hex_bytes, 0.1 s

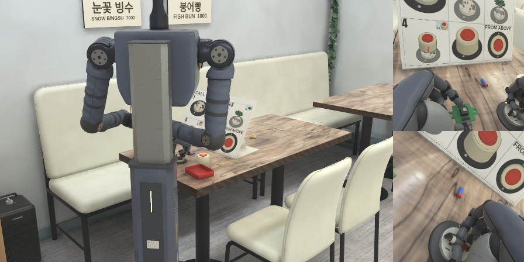R -83 703 1899, 0 100 0, 75 0 66, 3, tips 18 32 106, 19 56 108, 6 43 74, -10 40 66, -21 39 60. L -185 648 2008, 52 68 -51, -73 4 -69, 15, tips 16 -26 125, 16 -66 125, 6 -45 63, -10 -43 56, -22 -42 51. Base. Camera 713, 0 28 96, 100 1 0

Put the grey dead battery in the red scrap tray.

800800800800800800F8D8008008007F6815801800800800800800800800800800800800800800800800FFF800800800800800800800800800800800800800800800800800800
